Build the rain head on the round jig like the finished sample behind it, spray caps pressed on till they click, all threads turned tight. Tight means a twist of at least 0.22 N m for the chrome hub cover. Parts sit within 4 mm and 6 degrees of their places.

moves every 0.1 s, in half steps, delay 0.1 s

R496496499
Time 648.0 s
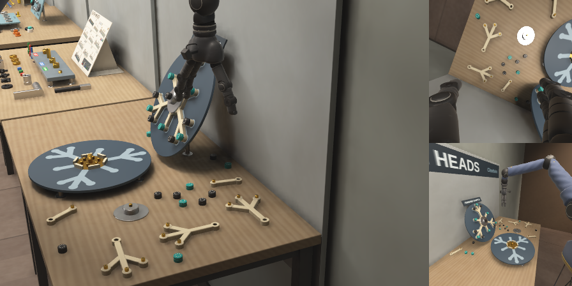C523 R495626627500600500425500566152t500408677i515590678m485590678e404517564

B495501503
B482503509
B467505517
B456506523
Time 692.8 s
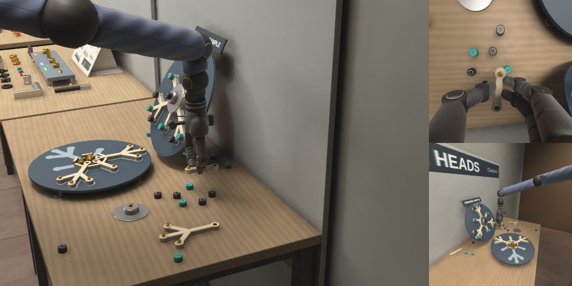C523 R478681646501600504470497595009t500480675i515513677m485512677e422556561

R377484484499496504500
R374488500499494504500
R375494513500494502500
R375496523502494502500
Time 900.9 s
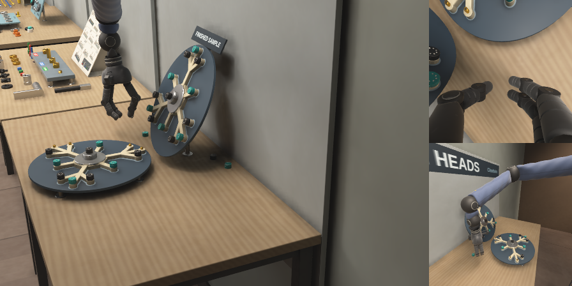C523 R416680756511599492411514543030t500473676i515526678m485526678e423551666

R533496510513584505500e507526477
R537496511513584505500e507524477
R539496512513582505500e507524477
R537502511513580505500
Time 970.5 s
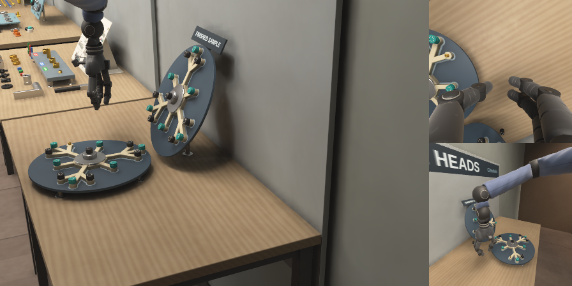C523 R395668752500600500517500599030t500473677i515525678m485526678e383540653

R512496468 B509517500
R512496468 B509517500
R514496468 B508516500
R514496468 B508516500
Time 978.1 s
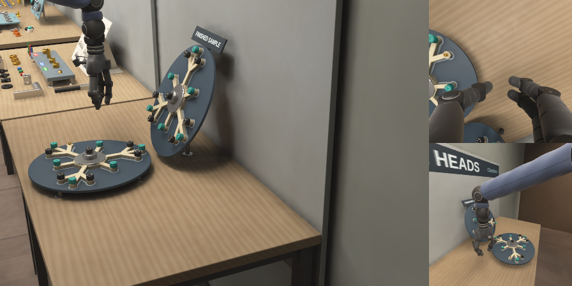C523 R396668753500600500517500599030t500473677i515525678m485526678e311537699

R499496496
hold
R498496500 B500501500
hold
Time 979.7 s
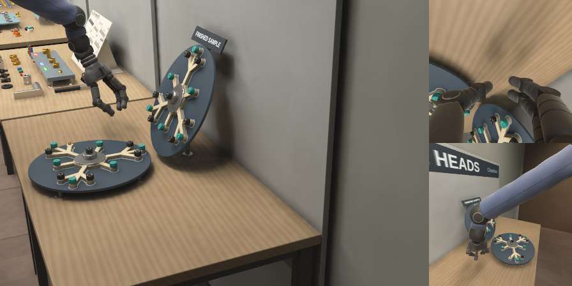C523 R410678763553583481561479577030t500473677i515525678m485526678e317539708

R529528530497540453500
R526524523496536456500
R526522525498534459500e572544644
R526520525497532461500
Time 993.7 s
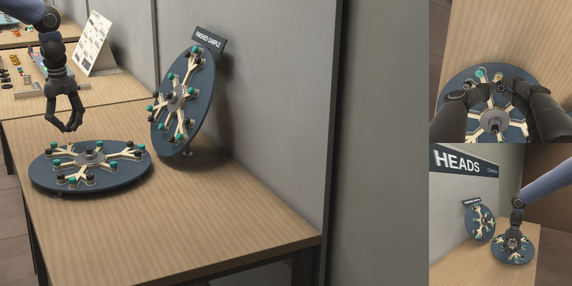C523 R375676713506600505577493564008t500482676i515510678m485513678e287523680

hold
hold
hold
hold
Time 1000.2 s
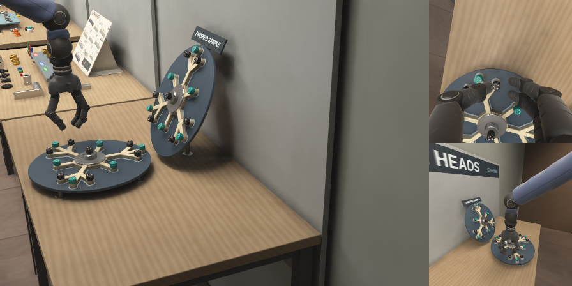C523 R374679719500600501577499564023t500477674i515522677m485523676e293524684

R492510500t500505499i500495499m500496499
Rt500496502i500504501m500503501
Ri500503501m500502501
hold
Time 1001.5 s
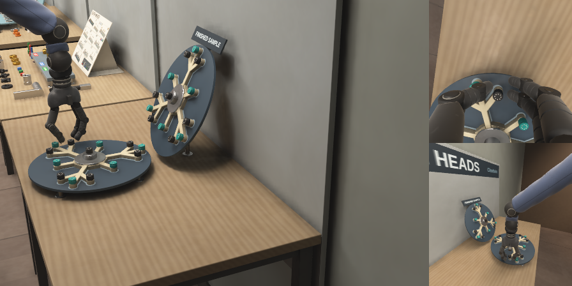C523 R373688718500600500577500564029t500473677i515525678m485525678e297526687

R489496492
R493496495
hold
hold
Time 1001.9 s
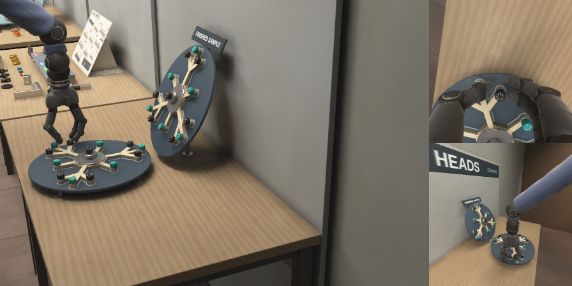C523 R372687717500600500577500564029t500473677i515525678m485525678e296526687

R498498502
hold
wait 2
R496496499
hold
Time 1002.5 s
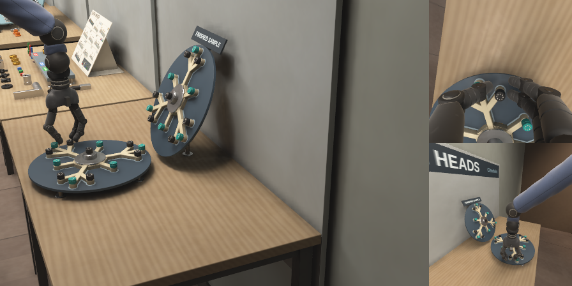C523 R372688717500600500577500564029t500473677i515525678m485525678e296526687

R496496499
hold
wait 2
R501496504
R503494507
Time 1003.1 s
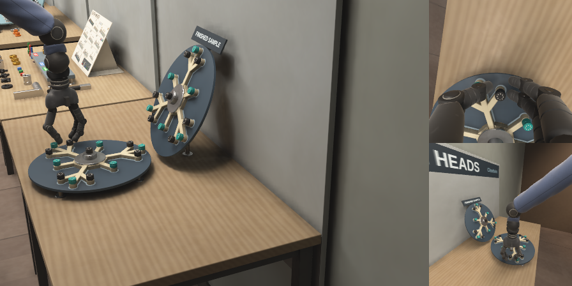C523 R372687717500600500577500564029t500473677i515525678m485525678e296526687

R501476506
R498454502t500496500i500505501m500505501e488498489
R496426497t500487500i500513501m500513501e479490484
R499404494t500486500i500514500m500515500e470480478
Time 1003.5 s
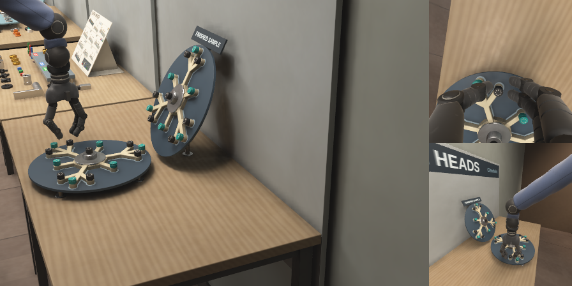C523 R373679718501600500577499564038t500469677i515530679m485530678e292524683

R500396492m500511500e469476480
R500402490500500502500e476480485
R499430494i500502500
R500456498
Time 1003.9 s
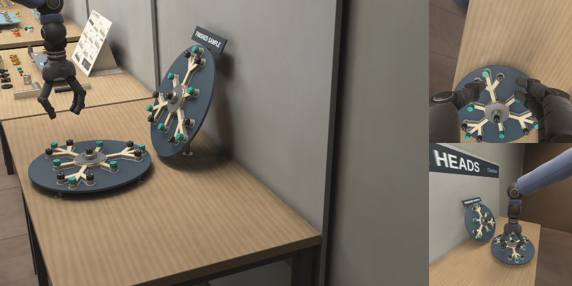C523 R373660716501600500577499564059t500459677i515540678m485540678e284519679

R500480498i500501500
hold
hold
R498496502
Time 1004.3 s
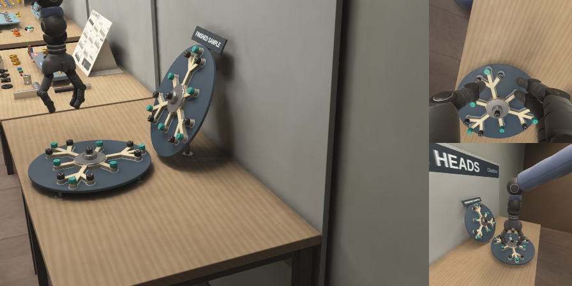C523 R373658715500600500577500564059t500458677i515540678m485540678e284518679

hold
hold
hold
hold
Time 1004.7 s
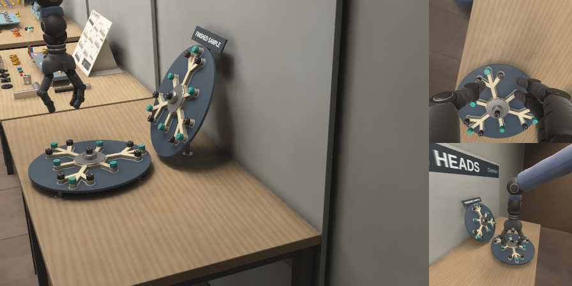C523 R373658715500600500577500564059t500458677i515541678m485540678e284518679

hold
hold
hold
hold
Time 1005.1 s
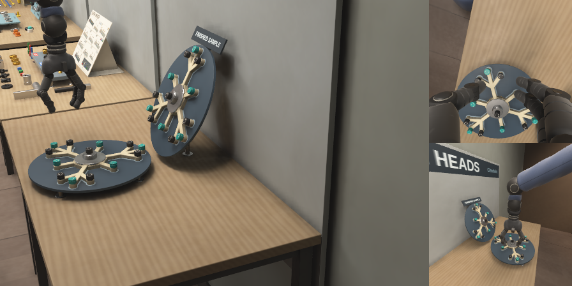C523 R373658715500600500577500564059t500458677i515541678m485540678e284518679

done
